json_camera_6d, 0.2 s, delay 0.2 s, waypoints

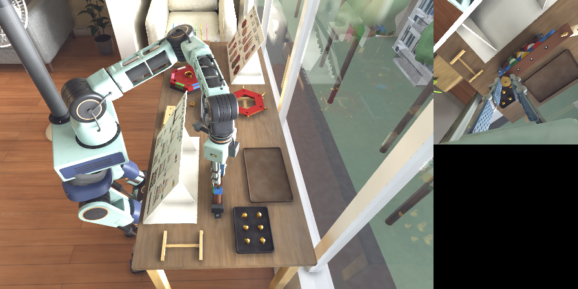R 6 95 864, -2 65 76, 39 -69 61, 25. Base. Camera 921, 2 -66 -75
{"arm": {"position": [0.006, 0.095, 0.864], "rotation": [-0.918, -0.312, 0.242, 0.395, -0.689, 0.607], "gripper": 0.025}, "base": [0.000, 0.000, 0.000]}

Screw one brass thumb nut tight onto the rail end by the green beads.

{"arm": {"position": [0.006, 0.095, 0.864], "rotation": [-0.488, -0.667, 0.563, 0.872, -0.358, 0.332], "gripper": 0.035}, "base": [0.000, 0.000, 0.000]}
